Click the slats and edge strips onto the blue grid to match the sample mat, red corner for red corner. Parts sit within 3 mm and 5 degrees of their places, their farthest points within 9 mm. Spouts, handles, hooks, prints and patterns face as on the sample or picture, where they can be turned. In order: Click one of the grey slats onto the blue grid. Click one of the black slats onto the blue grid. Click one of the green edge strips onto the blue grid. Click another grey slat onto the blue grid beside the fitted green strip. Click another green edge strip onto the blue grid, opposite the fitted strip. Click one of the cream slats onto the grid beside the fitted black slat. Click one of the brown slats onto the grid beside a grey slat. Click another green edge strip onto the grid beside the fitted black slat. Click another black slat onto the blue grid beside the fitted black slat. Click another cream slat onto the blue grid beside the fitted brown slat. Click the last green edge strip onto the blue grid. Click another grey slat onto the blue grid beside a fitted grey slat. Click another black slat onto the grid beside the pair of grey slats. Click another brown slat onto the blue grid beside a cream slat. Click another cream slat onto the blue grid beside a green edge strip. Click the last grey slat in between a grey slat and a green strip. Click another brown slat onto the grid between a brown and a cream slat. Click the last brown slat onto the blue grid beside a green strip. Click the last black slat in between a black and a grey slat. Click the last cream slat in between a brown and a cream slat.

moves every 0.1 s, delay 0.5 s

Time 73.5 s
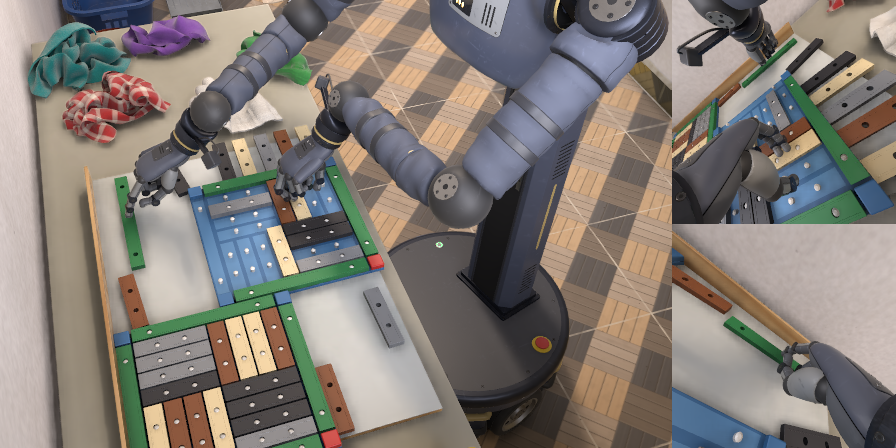C547 R410757505491600497405490470000t533578594i529605623m505540564r490537559l478538555e479708584 L479757511508600504594491532032t515479624i523432623m506432623r490459565l479461558e540699448

L509483485500500499500i500498500m500498500e504491481
L514486473499500501500i499502499m499502499e511490472
L517491464i499503499e520491467
R500500499 L520496459500500501500e527492464
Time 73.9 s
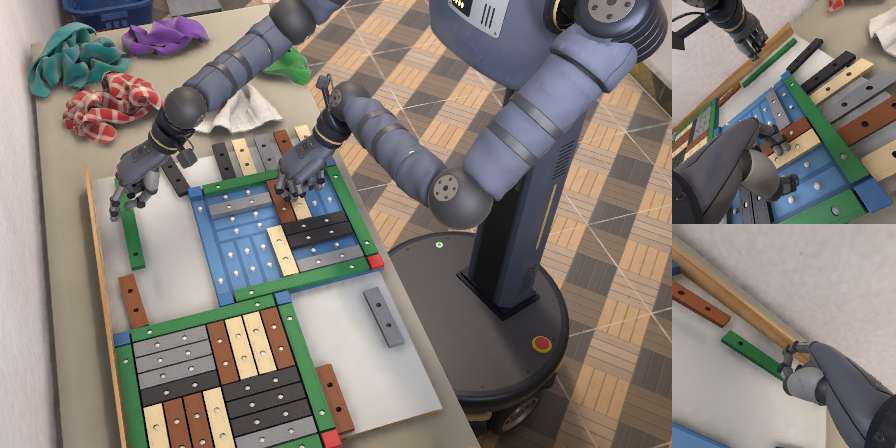C547 R405756500500600500405500470000t533578594i529609621m505540564r490537559l478538555e474704575 L481756511510599504594489532037t515479624i524427626m507427626r490460566l478461559e541699447

L521498457500500501500m500501500e532491463
L522500456499500502500i500501500e535490464
L522500455e537487466
L523501455499500501500e538486468
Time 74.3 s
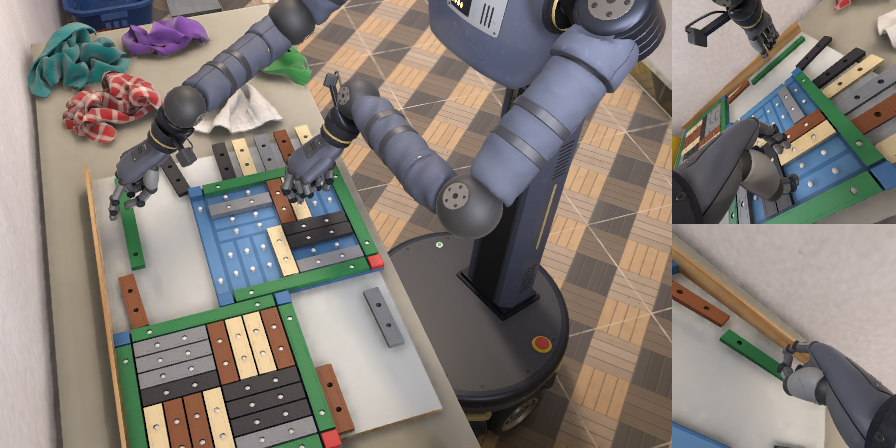C547 R406755501500600500405500470000t533578594i529610621m505540564r490537559l478538555e474704576 L486751501510599503594490532038t515479624i524426626m506426626r490459566l478461560e545695437

L522501455e540484471
L522500456500500501500e542483474
L522499456500499502500e543480477
L523501456499500502500e543480481
